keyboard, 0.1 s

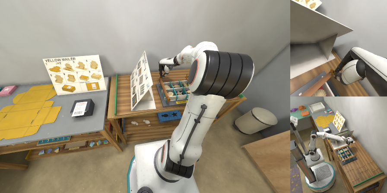R 147 523 679, -6 99 9, -58 -11 81, 0, tips 22 55 176, 24 73 178, 9 64 89, -14 61 79, -31 59 72. Base. Camera 652, 0 77 64, 100 0 0

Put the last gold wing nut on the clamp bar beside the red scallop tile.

> f1
